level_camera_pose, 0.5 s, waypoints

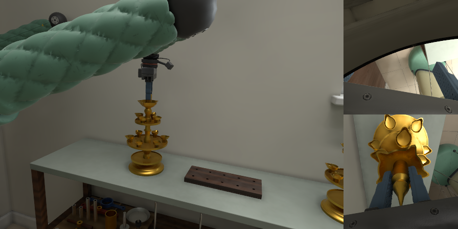R -87 171 981, 0 100 0, -5 0 -100, 26. L -598 69 1303, 0 100 0, 66 0 -75, 110. Base. Camera 500, 1 24 97, 100 -6 0
R478543495500600500495500400026 L351517576500600500566500425110 B500500500

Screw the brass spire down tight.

R478542495500600500495500400062
